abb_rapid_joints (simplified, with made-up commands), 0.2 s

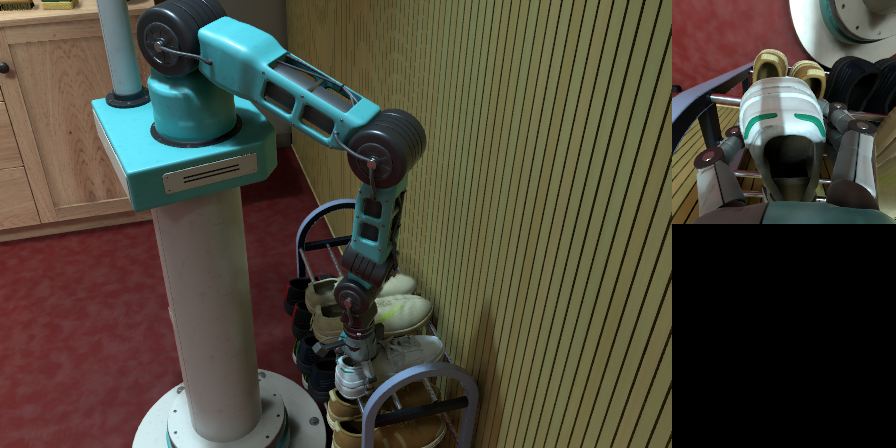R joints 54 103 92 0 -16 -144, 214 -266 425, 1 -1 -100, 0 100 -1, 64, tips 0 -42 122, 19 36 123, 0 37 123, -19 37 123. Camera -257 -1113 1471, 37 73 -57, 89 -45 0
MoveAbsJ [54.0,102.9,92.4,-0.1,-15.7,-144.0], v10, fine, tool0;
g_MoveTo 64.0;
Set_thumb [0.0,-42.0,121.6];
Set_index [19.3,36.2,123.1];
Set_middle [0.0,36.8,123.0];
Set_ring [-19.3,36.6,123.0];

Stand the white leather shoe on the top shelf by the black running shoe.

MoveAbsJ [54.0,101.7,94.1,0.0,-16.2,-144.0], v40, fine, tool0;
g_MoveTo 45.0;
Set_thumb [0.0,-11.4,116.1];
Set_index [19.3,17.1,120.1];
Set_middle [0.0,17.8,120.0];
Set_ring [-19.3,17.6,120.0];
